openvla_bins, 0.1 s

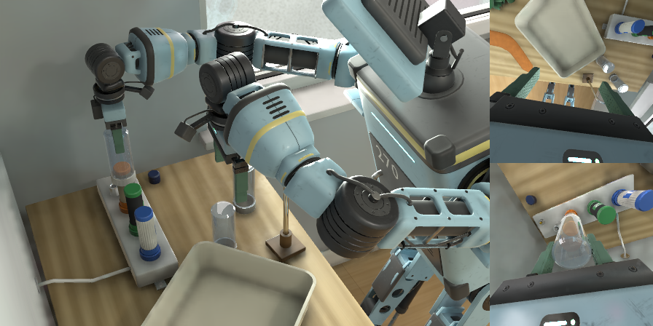R -301 -55 1548, 1 77 63, 29 61 -74, 57. L -26 22 1197, 1 77 63, -33 -60 73, 110. Base. Camera 1201, -1 -77 -63

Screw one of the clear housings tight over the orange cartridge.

128 130 130 128 128 128 108 128 128 128 128 128 128 255 128 128 128
